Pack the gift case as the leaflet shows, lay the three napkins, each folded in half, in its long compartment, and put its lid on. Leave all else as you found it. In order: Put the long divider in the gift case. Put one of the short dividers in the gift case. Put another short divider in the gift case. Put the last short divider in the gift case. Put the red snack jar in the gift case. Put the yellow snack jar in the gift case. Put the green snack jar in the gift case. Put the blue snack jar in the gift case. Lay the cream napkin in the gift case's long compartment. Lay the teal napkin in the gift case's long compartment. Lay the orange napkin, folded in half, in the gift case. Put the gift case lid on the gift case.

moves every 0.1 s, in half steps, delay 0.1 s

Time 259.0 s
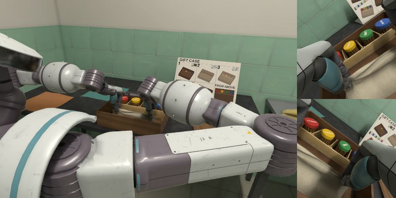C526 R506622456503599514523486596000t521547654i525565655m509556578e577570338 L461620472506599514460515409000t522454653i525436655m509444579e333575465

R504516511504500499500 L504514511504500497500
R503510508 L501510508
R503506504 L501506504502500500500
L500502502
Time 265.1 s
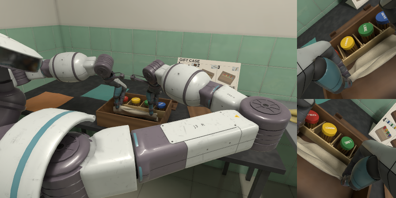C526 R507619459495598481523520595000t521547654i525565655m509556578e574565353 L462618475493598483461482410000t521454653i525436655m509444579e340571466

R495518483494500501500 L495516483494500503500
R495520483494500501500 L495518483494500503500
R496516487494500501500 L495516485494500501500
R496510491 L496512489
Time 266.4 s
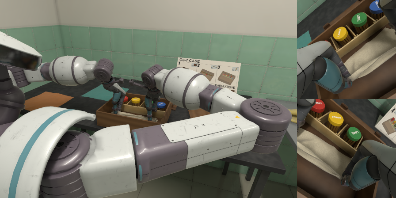C526 R505624453494596474522527594000t521547654i525565655m509556578e574566352 L460623469490597476462474411000t521454653i525436655m509444579e339573466

R496510489492500501500 L496510489492500503500
R496510487490500502500 L496508487491500504500
R494510487490500502500 L496510487491500504500
R496510487492500501500 L496510487492500503500
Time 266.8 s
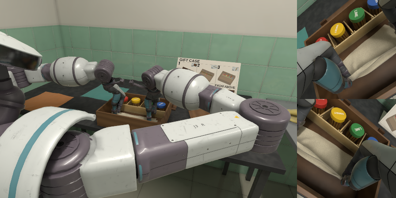C526 R504626451493595469522532592000t521547654i525565655m509556578e574566352 L459625467488595472462469413000t521454653i525436655m509444579e340575466

R496510487492500501500 L496510487492500503500
R496510487490500502500 L496510487491500504500
R496508489490500502500 L496510489491500504500
R496508491492500501500 L496510491492500503500
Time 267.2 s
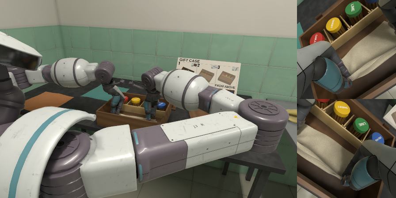C526 R503628448491593463521538590000t521547654i525565655m509556578e574567353 L458627464485593466463463415000t521454653i525435655m509444579e340576466

R499508492494500503500 L499506492494500503500
R499504494496500503500 L499504494
R500502498 L500500498498500500500
hold
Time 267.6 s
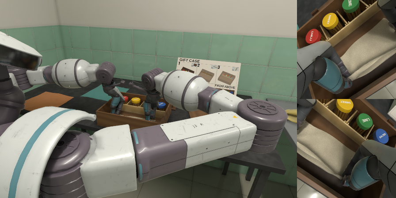C526 R502630446490591459521542588000t521547654i525565655m509556578e574567354 L457628462483591462464459416000t521454653i525435655m509444579e341577466

L500500500
hold
hold
hold
Rt501510497i501492498m500500501 Lt501492498i501507498m500500501
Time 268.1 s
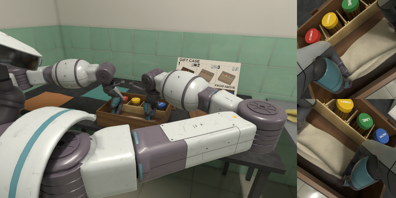C526 R502630446490591459521542588000t521547654i525565655m509556578e574567354 L457628462483591462464459417000t521454653i525435655m509444579e341577466

Rt501502498i500501499m500499506 Lt500499499i500498500m500501506
Rt500493499i498512501m500501509 Lt500507500i498486501m500499509
Rt500490499i498515500m500499511 Lt500509500i497482501m500501511
Ri498517500m500499509 Li498484500m500501509
Ri499508498 Lt500504500i500495499
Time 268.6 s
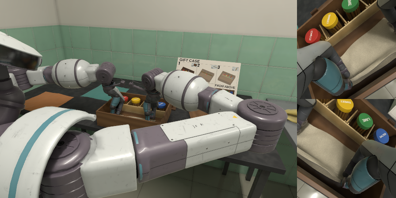C526 R502630446490591459521542588002t521541653i524572657m509556588e574567354 L457628462483591462464459417005t521460653i524425656m509445588e341577466

Li500501499
hold
hold
hold
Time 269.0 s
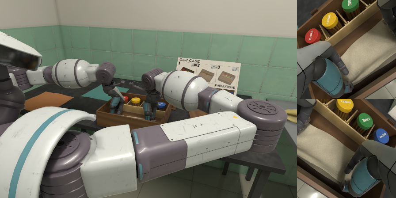C526 R502630446490591459521542588010t521537653i523580655m509554593e574567354 L457628462483591462464459417010t521463653i523420655m509446593e341577466

R500498500 L500498500
R500494500 L500494500
R500488498 L500488500
R500484498e500488500 L500484500
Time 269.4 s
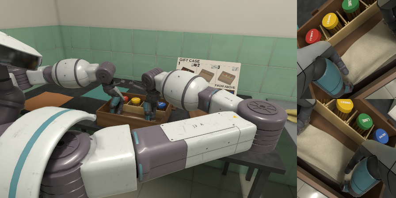C526 R502629446490591459521542588010t521536653i523580655m509554593e574567354 L457628462483591462464459417010t521463653i523420655m509446593e341577466

R500480498 L500480498e500484502
R500478500 L498480498e500480500
R500474500 L500474500e498476498
R499482496 L500484498
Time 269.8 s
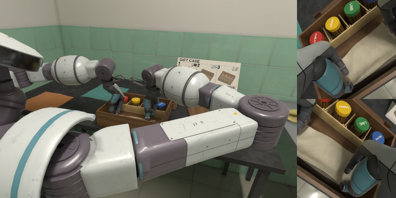C526 R502625446490591459521542588010t521536653i523580655m509554593e574564353 L457623462484591462464459416010t521463653i523420655m509446593e341574466

R500480500 L500480500
R500476502502500500500 L500476502502500500500
R500470502504500497500 L500470502506500497500
R501462504508500497500 L501462504508500497500
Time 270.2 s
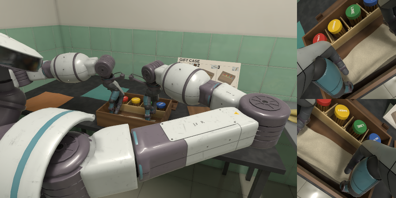C526 R502620446490591460521541589010t521536653i523580655m509554593e574563353 L457619462484591463464459416010t521463653i523420655m509446593e341572466

R503458506510500498500 L501456506509500496500
R503456508512500498500 L503456508511500496500
R503456508514500498500 L503456508513500496500
R501456508513500496500 L503456508511500494500e493468497
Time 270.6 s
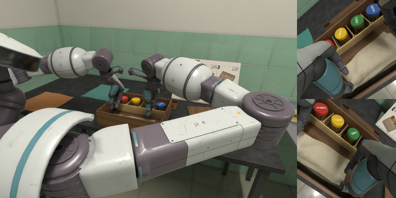C526 R503612448492594467522534591010t521536653i523580655m509554593e574561352 L458611463487594470462467413010t521463653i523420655m509446593e340568466

R503456506511500496500 L501456508511500494500
R501458506510500498500 L501460508511500496500
R503470506508500499500 L501468506509500496500
R503482504506500499500 L503480504
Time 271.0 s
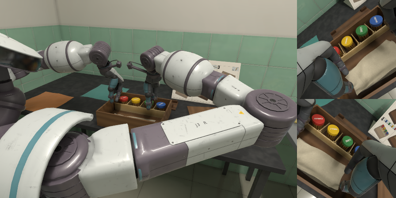C526 R503603449494597475522526594010t521536653i523580655m509554593e574559350 L458602465490597478461475411010t521463653i523420655m509446593e339562466

R500492502 L500492502
hold
hold
hold
R497500505t500497500i499503500 L497500505502500500500t500503500i500497500
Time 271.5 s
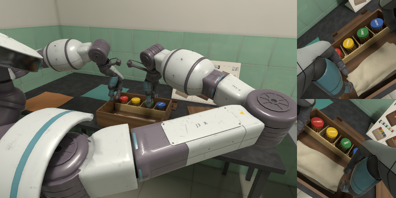C526 R503602450494597476522524594010t521536653i523580655m509554593e574559349 L458600465491597478461477411010t521463653i523420655m509446593e339561465

R492498514502500500500t500493500i499507500 L492500514t500507500i499494500
R485498527t500491500i499509500 L483498528502500500500t500509500i499491500
R478498538504500499500 L475498541502500500500
R469496552504502499500e481482552 L467496555504500497500
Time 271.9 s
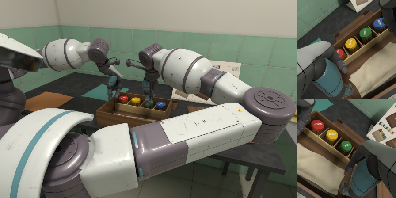C526 R501601453494597477522523595022t521529653i522587655m509554593e573559352 L456600469491598480461478411022t521471653i522413655m509446593e337561465

R462496562506502497500 L459496564506502497500
R459494568508500497500 L456494569506502497500
R457496569508500499500 L454496573506500497500e455504490
R460494570508500499500 L456496573506500497500e453502488
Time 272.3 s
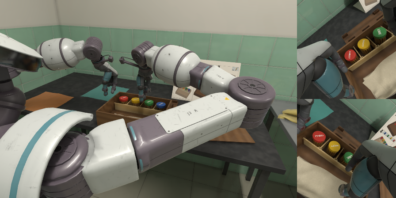C526 R494600466496598481523519595024t521527653i522589655m509554593e569556365 L448599482492598483460481410024t521473653i522411655m509446593e329563464

R460494570508502499500 L454496573506500497500e455502488
R457494569508502499500 L452496574506500497500
R456496569508500499500 L452496574508500499500
R458494571508500499500e462488560 L455494575508502499500
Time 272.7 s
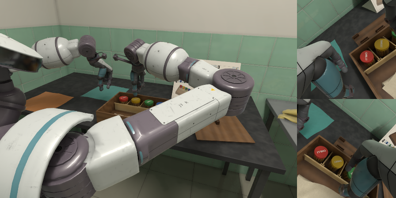C526 R485599481496599485524515596024t521527653i522589655m509554593e562554378 L439598498494599486460485410024t521473653i522411655m509446593e320564461

R460494570508500499500e457486556 L456494573506502497500
R461496568 L456496571506500497500
R461500568506500499500 L458500571506500497500
R464504570508502499500 L460506572506500497500
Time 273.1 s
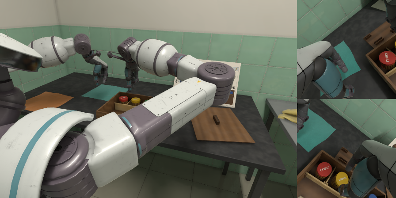C526 R477598495497599489524511596024t521527653i522589655m509554593e554552391 L430597513496599490459489410024t521473653i522411655m509446593e314565459

R465506567 L464508571506502497500
R467510567506502499500e456498549 L464512570506502499500e485506495
R469512566 L465514567506500499500
R471514564506502499500 L467514567506500499500
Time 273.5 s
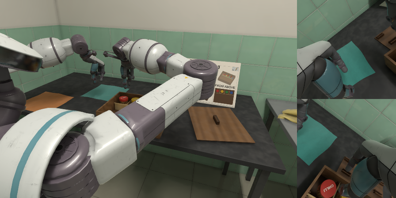C526 R470600509498600492526508596024t521527653i522589655m509554593e545552402 L422599528497600493458493410024t521473653i522411655m509446593e311567458

R471514564 L467516567
R471516564506502497500 L468516569504502497500
R469514566e451504541 L468516569506502497500
R469514566506500499500e450500539 L467516567
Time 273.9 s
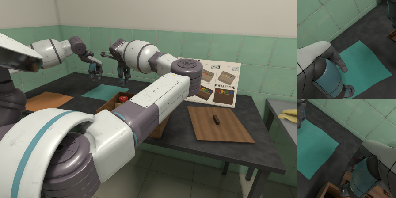C526 R464603523499600495527505596024t521527653i522589655m509554593e535554411 L416602542498600496457495410024t521473653i522411655m509446593e311570458

R469514565e448506540 L467514567506500499500
R471516564504502499500e446514540 L467516567
R471514566506502499500e446514538 L468514569506502497500
R473518562e447510534 L471518564
